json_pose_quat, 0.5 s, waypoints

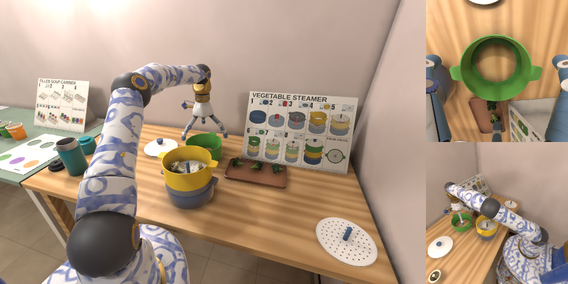R 647 44 119, -1 0 -100, 80 -60 -1, 142, tips 0 -100 135, 87 50 135, -86 50 135. Base. Camera -88 -261 540, 81 29 -51, 32 -95 -3
{"arm": {"position": [0.647, 0.044, 0.119], "rotation": [0.004, -0.894, -0.448, 0.003], "gripper": 0.142, "thumb": [0.000, -0.100, 0.135], "index": [0.087, 0.050, 0.135], "middle": [-0.086, 0.050, 0.135]}, "base": [0.000, 0.000, 0.000]}

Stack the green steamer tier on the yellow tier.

{"arm": {"position": [0.647, 0.049, 0.091], "rotation": [0.005, -0.894, -0.448, 0.001], "thumb": [0.000, -0.100, 0.134], "middle": [-0.087, 0.050, 0.134]}, "base": [0.000, 0.000, 0.001]}
